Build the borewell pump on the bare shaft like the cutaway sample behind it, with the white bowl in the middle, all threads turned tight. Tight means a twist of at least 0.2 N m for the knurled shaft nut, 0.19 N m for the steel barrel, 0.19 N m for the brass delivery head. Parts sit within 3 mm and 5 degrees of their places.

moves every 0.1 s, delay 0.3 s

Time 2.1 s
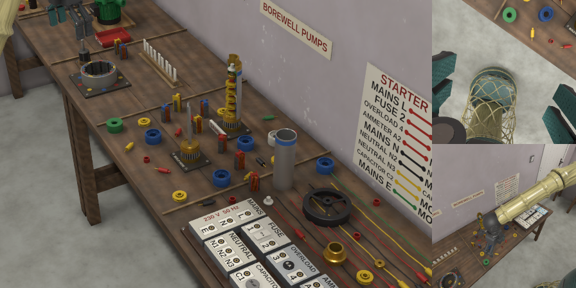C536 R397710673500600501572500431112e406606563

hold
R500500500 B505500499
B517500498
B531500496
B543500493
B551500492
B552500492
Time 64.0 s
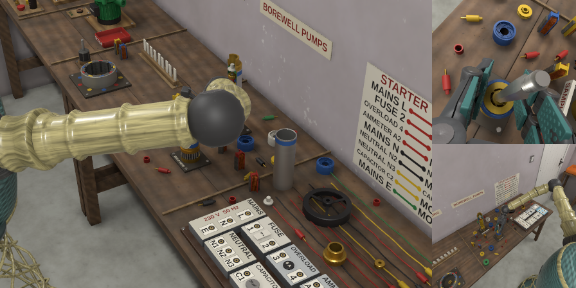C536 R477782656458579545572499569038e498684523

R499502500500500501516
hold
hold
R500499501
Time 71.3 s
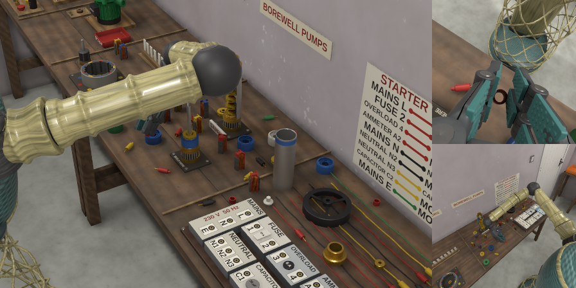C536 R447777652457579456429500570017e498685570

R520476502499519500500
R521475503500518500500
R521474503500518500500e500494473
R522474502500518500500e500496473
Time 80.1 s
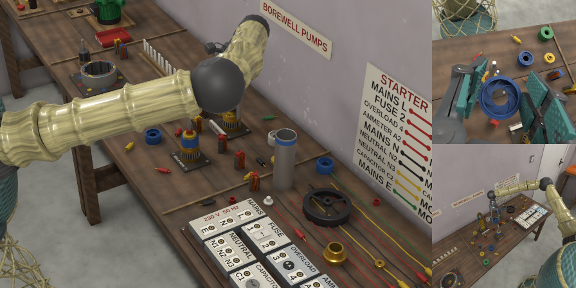C536 R487749659439579501501500600051e499679545

R488506496
R496511499
R499508500
R499503500
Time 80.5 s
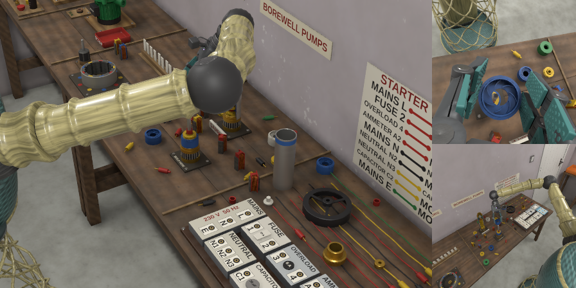C536 R478744655439579501501500600051e497675539

hold
hold
R500505500
R499510500
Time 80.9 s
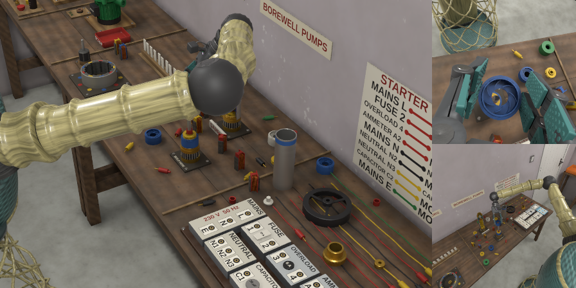C536 R477747655438579501501500600051e497676539

R499512500
R499511501
R499511501
R499511500
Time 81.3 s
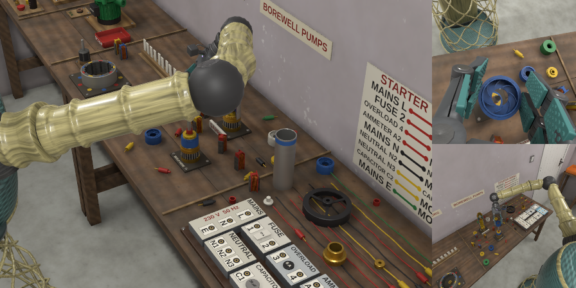C536 R476750655438579501501500600051e498677539

R500511500
R500511500
R500511500e502507501
R499511500e502507501
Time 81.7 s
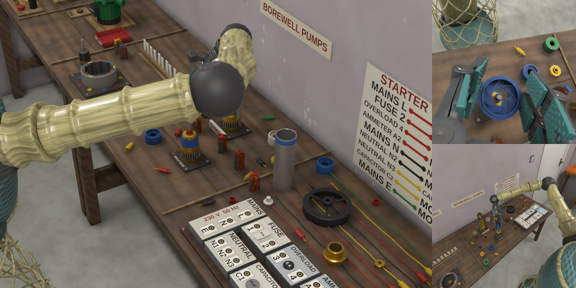C536 R476755655438579501501500600051e498678540

R499511500e502506501
R499512500
R500512500
R500511500
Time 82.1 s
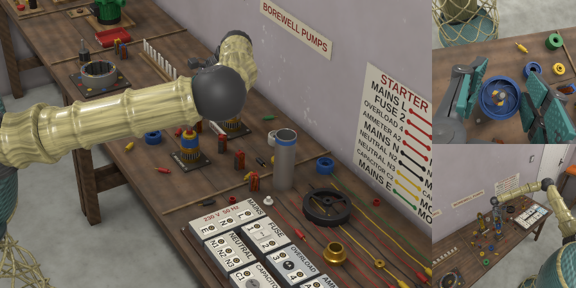C536 R477760655438579501501500600051e499681540

R499510500
R499511501
R499511501
R500512500
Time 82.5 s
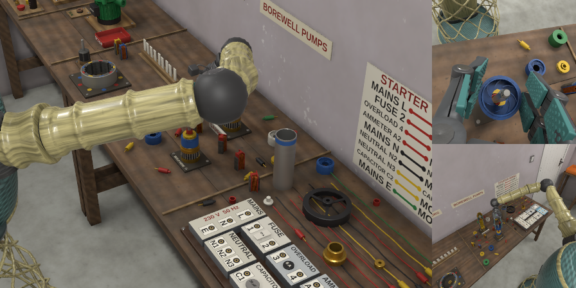C536 R477765655438579501501500600051e500683541

R500511500
R500511500
R499511500
R499511500
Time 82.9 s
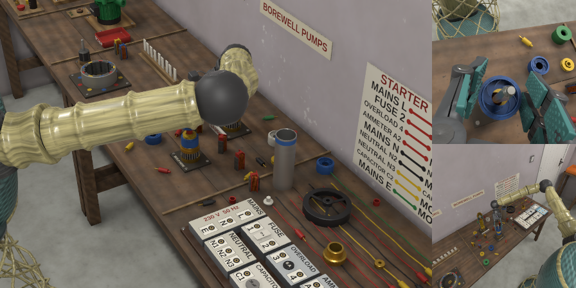C536 R477770655438579501501500600051e500685542

R499511500
R500511500
R500511500
R500510501
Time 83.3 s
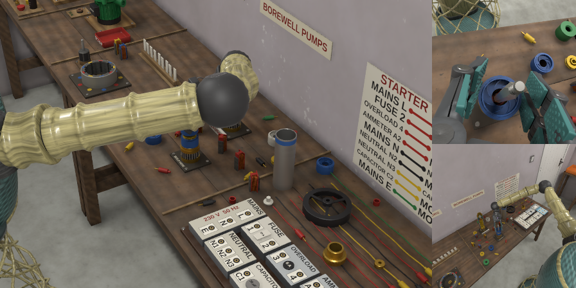C536 R477776655438579501501500600051e501687543

hold
R499501500
hold
hold
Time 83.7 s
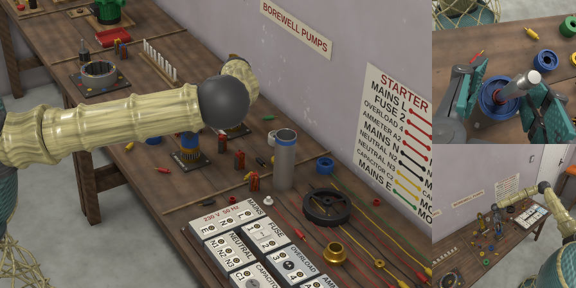C536 R477780655438578501501500600051e501689544

R499502500500500500514
hold
hold
R500499500
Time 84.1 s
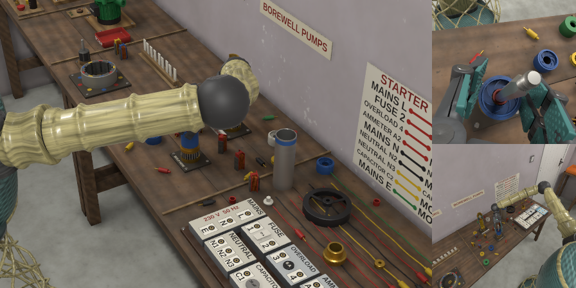C536 R477780655438579501501500600051e501689544

R501497500
R509491501e500500498
R518484501e499497497
R525478500e498493497
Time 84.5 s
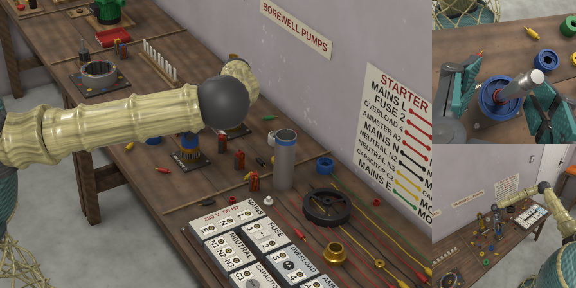C536 R477780655438579501501500600066e501689544

R525475500500501499500e498492496
R514476501499502497500e498490496
R499480502499503495500
R479487504500504493500
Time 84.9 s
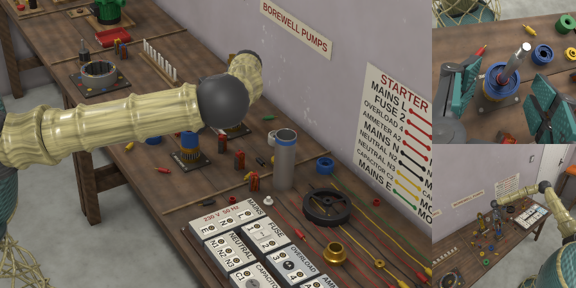C536 R484774655438578501501500600066e501688543

R464492506500505491500
R454496509499507489500
R450498514498508488500
R452503523498508487500e489471528
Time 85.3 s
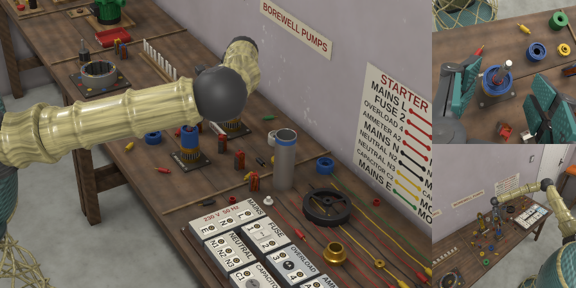C536 R484766656444583503506500600066e499682541

R458508531498508487500
R466514538497509487500
R473516543497509487500
R475518545497509487500e473475570
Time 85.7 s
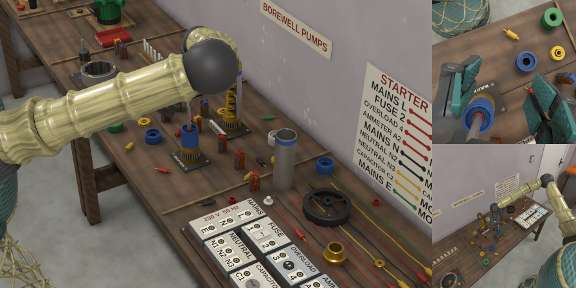C536 R461766664462592507519500598066e495669547

R476518545497509488500e469480571
R476519545497508488500e464483572
R477520544496507489500
R480526539496507490500
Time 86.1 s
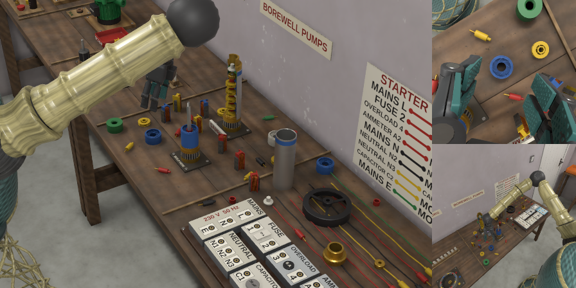C536 R450773683482598506532501595066e486657575

R484532532497506492500
R490536520499503496500
R495536510e494520524
R499528503e500518514
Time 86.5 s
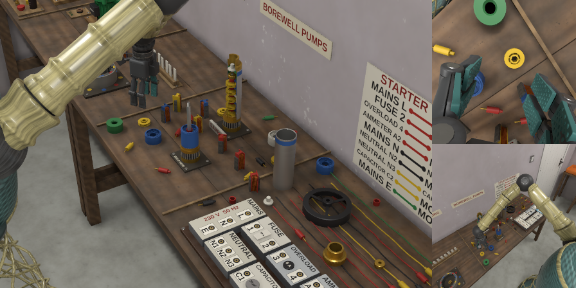C536 R441784701498600500542501591066e470653606

R500519501e501511508
R499509500e500505504
Re500502501
hold
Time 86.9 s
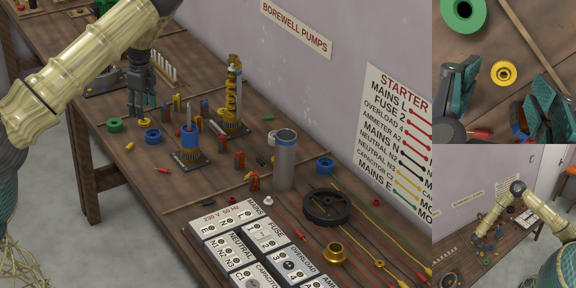C536 R439797705499600500544501590066e465660619

R501499500
hold
hold
R501508499500500499486
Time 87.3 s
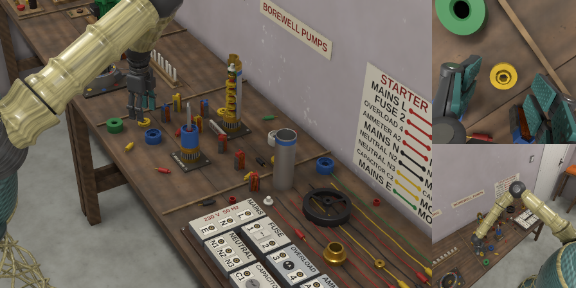C536 R438799705499600500544500590066e465661620

R503516499
R502518499500500500500
R501514500
R500508499
hold
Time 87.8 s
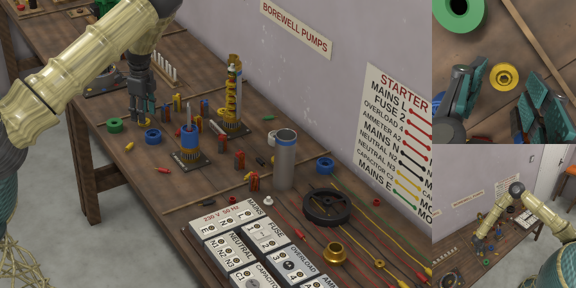C536 R439802705500600500544500590052e465663622

hold
hold
hold
hold
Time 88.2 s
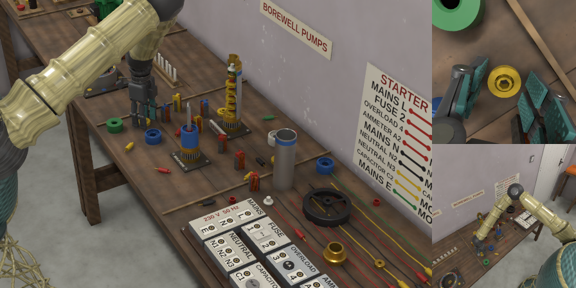C536 R439806704500600500544500590052e465665623

R499500500500500500460
R499500500500500500460
R500500500500500500460
R500500500500500500490
R500494500500500500490e503499496
R500483500500500500490e503493492
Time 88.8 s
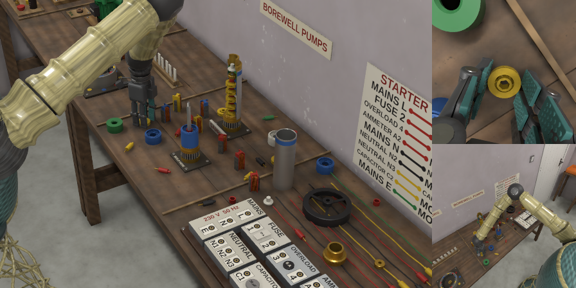C536 R439806704500600500544500590037e465665623

R500471500e501484488
R500462500e500479485
R502459497e501478481
R506459492e503478476
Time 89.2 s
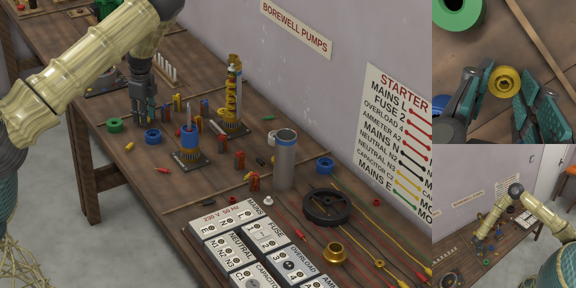C536 R439803704500600500544500590037e465663621

R513461485500501500500e507478470
R520465476
R524469470499501500500
R527471467
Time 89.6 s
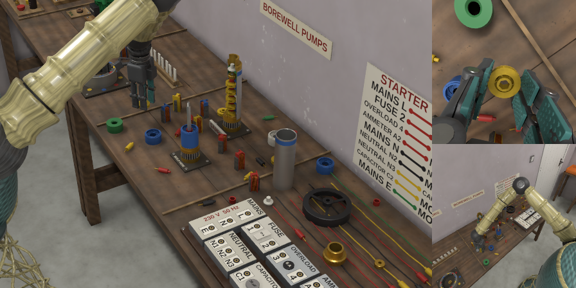C536 R440786703500600500544500590037e466653613

R527473467499501500500e513487455
R527473467
R527473467500501500500
R527473466
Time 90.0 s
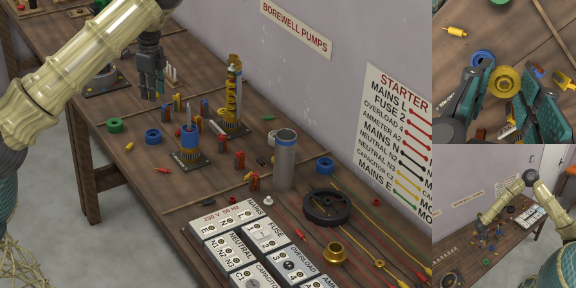C536 R450772691500600500545500589037e470644595

R527473466499501500500e508493453
R527473467e507495453
R527475469499501500500e505495457
R524477472e503496461
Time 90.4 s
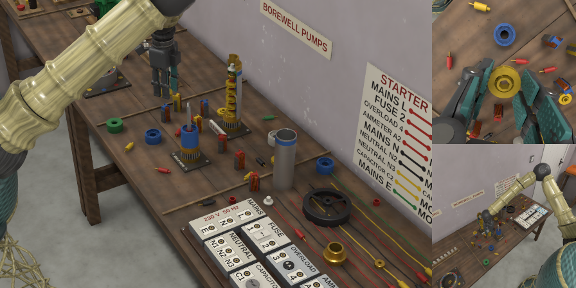C536 R462760676500600501546499589037e475639574

R520484475e502499468
R517494479e503502476
R512505486
R506512494
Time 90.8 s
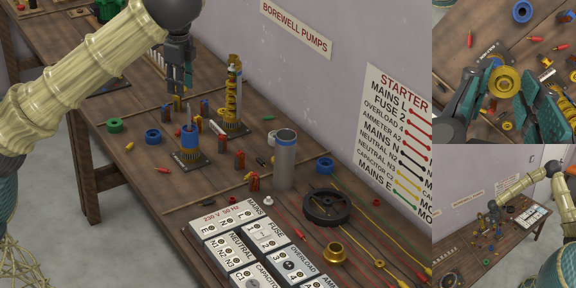C536 R472750663500600501547500588037e477637555

R501511499
hold
hold
hold
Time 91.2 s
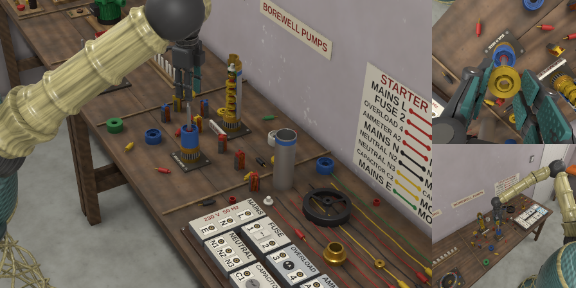C536 R478749655500600500547500588037e478639548

hold
R500506500
R499511499500501500500
R499514499
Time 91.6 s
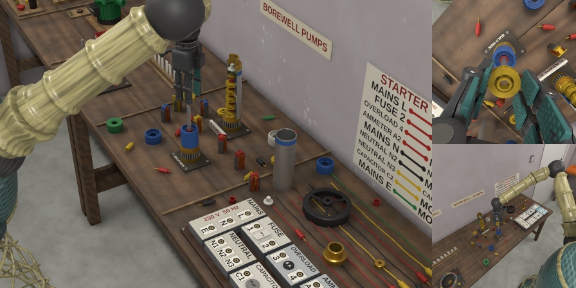C536 R478751655500600500547500588037e479639549

R500514500
R500514500
R499515500e505507504
R499518500
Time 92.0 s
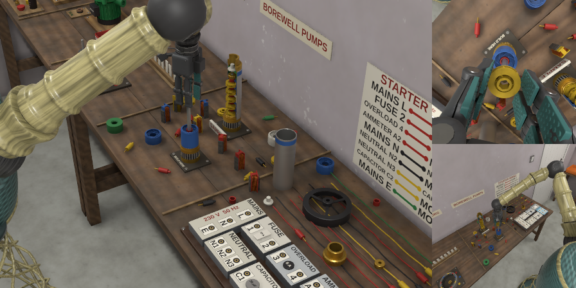C536 R478755655500600500548500588037e479640550

R500523500
R500527500
R500529500
R500529499
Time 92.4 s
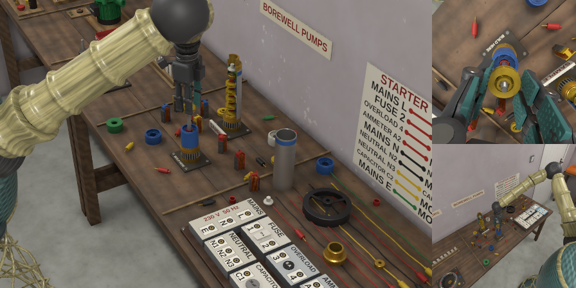C536 R478761655500600500548500588037e481642552

R500528499e507513509
R500525499
R500522499
R500519500
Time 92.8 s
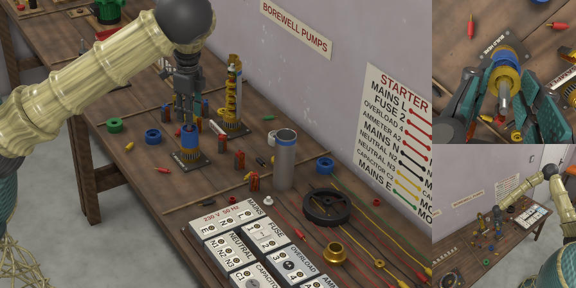C536 R479770655500600500548500588037e482645556

R500518500
R500514499
R500512499
R500507499
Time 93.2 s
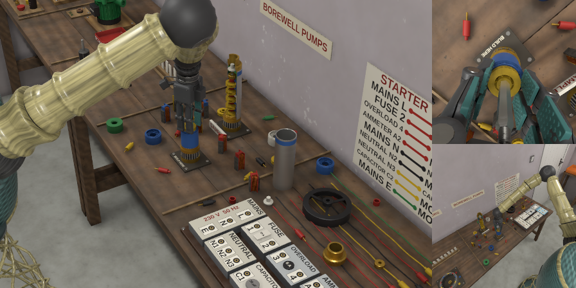C536 R479778655500600500548500588037e484649559

R500502499
R500501499
hold
hold
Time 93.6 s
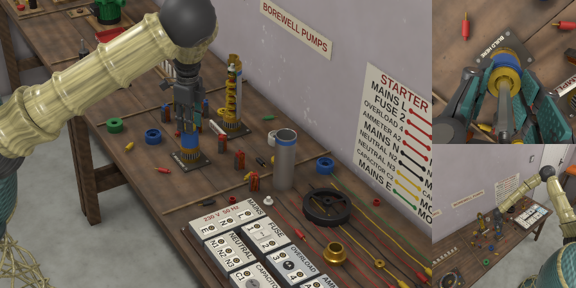C536 R478778655500600500548500588037e484648559

R500501499500500500517
hold
hold
hold
R500494501
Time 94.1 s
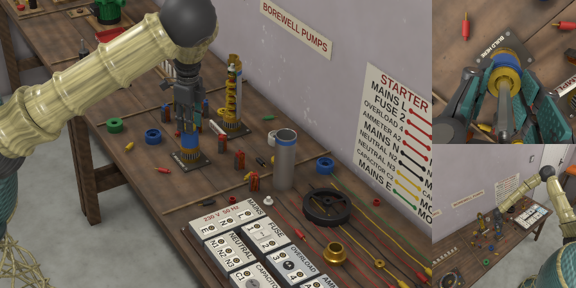C536 R478778655500600501548500588037e484648559

R500483501
R500471500e496491487
R499463500e494488483
R499460500e492486485
